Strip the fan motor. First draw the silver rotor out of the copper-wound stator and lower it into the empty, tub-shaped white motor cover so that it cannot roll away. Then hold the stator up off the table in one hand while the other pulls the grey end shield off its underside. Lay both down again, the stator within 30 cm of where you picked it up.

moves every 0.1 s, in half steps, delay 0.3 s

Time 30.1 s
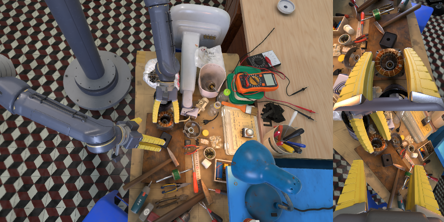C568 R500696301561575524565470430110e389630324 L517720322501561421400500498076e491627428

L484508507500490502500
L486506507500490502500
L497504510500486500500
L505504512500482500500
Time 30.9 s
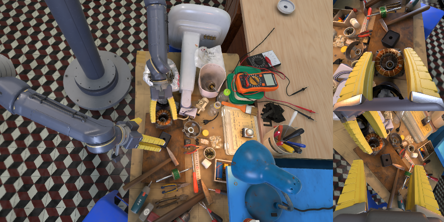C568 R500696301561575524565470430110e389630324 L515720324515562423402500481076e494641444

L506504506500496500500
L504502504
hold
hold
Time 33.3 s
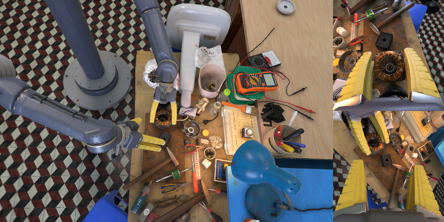C568 R500696301561575524565470430110e389630324 L514722322495562421400500506076e484639433

hold
hold
L502494500
L502486498498498502500
L504476494493494509500
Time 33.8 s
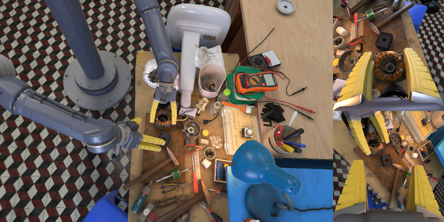C568 R500696301561575524565470430110e389630324 L514722322495562421400499506076e484639433

L505468492489488517500
R502502502 L510464493486482523500
R504502506502500500500 L511462491482480527500
R509506511504502498500 L513464491480480527500
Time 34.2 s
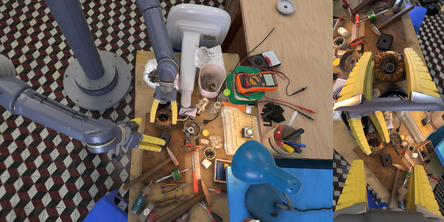C568 R500696301561575524565470430110e389630324 L514719321495559419400496503076e486642438

R513508515504504496500 L513466491482480527500
R517512519504504494500 L516468495482480527500
R520512521503504492500 L518466495482480527500
R520514523503504492500 L516470497482478527500
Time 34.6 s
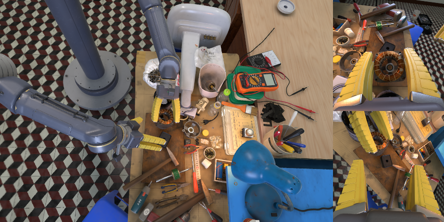C568 R501697302562575525564470430110e390630324 L516713320496549413403479493076e487644441

R520514525504504494500 L516470497480478527500
R522514523506506494500 L518472499480478527500
R520514521506506494500 L520472499482480527500
R518514523505504492500 L518472499482480527500
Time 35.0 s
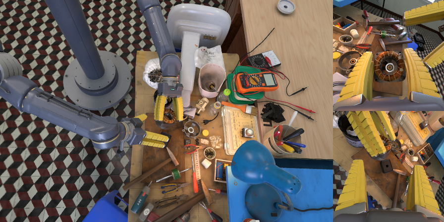C568 R505700306566571525561469427110e391634327 L520707319501537407411459483076e485648444

R518512523503504492500 L518476501482482525500
R515510517 L514482503485484521500
R511506511502502496500 L510486501491490515500
R507504508502502498500 L504490500495494508500
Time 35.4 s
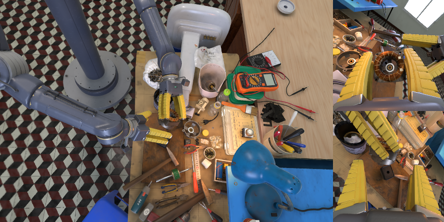C568 R510703311571566526557469424110e393639332 L524701319510524403426437477076e480652445

hold
hold
hold
hold
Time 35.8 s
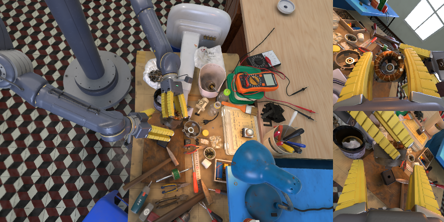C568 R512704313573564525554469422110e394640333 L526699319514519403433430476076e479653445

hold
hold
hold
hold
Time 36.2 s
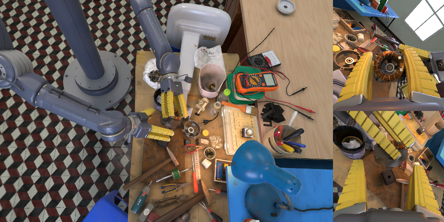C568 R512704314573564525554469422110e394640333 L526699319515519403433430476076e479653445

R502502502
R506506504
R515514507502500502500
R521520509
R529524510502498502500
R531526510502498502500
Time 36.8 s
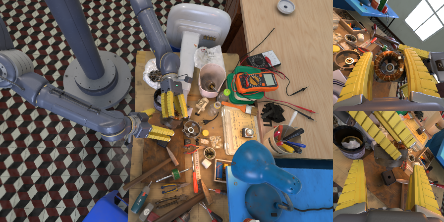C568 R512705314573564525554469422110e395640334 L526699319515519403433430476076e479653445

R531524510502498502500
R523522508502500504460
R514516505500500502460
R510510503500500502460
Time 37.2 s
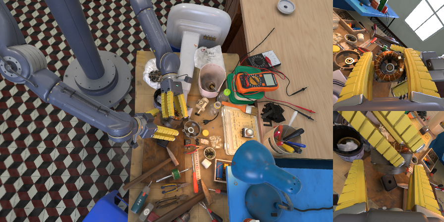C568 R518710316572564527556471422110e405640339 L526699319515519403433430476076e479653445

R504504504500500502460
R502500502500500500460
R498500500500500500460
R500498500500500500490
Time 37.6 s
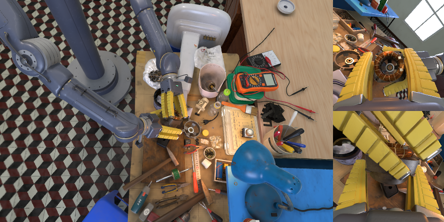C568 R521713317571565528556473422097e415638344 L526699319515519403433430476076e479653445

R500498500500500500490
R498498500500500500490
hold
hold
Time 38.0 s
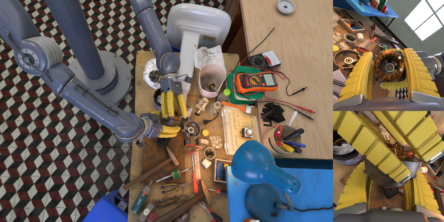C568 R522714317570565528557473422071e416637344 L526699319514519403434429476076e479653446

hold
hold
hold
hold
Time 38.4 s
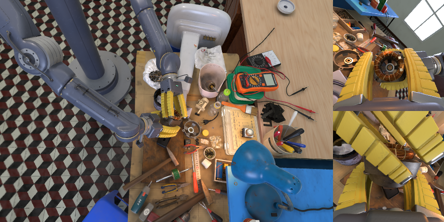C568 R522714317570565528557473422070e416637344 L526699319514519403434429476076e479653446

hold
hold
hold
hold
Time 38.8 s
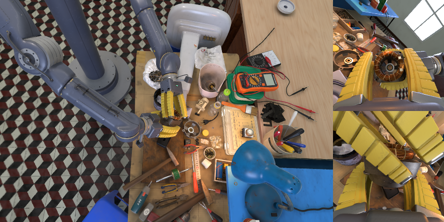C568 R522714317570566528557473422070e416637344 L526699319514519403434429476076e479653446

hold
hold
L504500500500498500517
hold
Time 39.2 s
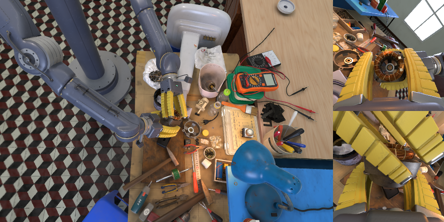C568 R522714317570566528557473422070e416637344 L526699319514519403434429476076e479653446

R500496500
hold
L498506504
hold
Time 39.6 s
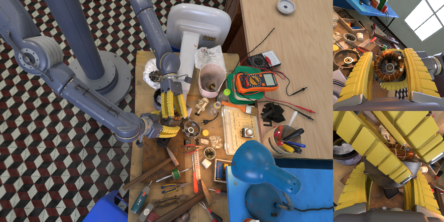C568 R521714317570566528557473422070e416637344 L526699319514519403434429476078e479653445

R500494498
hold
L500500500
L502500494
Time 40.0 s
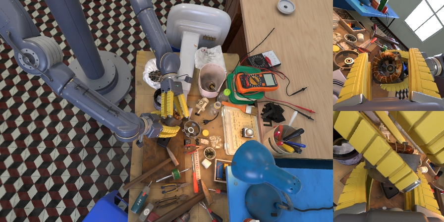C568 R521714317570566528557473422069e416637344 L526699319515519403434429476095e479653445

L505498486500502498500
L505498482
L505498482
L501498488
